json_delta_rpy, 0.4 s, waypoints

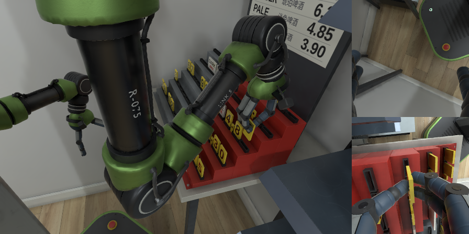R 386 -332 198, -8 7 -99, -75 66 11, 0, tips 0 -8 145, 12 9 146, -12 8 146. L 240 164 -27, 14 -44 -89, -83 43 -35, 126, tips 0 75 145, 12 -74 147, -12 -74 147. Base. Camera -70 -391 549, 65 43 -62, 55 -83 1

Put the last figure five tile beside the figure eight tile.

{"right": {"position": {"x": 0.3, "y": 0.0, "z": -24.8}, "rotation": {"roll": 0.1, "pitch": 0.0, "yaw": 0.0}, "thumb": {"thumb_x": 0.0, "thumb_y": 13.5, "thumb_z": -6.9}, "index": {"index_x": 0.0, "index_y": -10.8, "index_z": -4.7}, "middle": {"middle_x": 0.0, "middle_y": -11.8, "middle_z": -5.2}}, "left": {"position": {"x": 0.3, "y": 0.0, "z": -0.1}}}
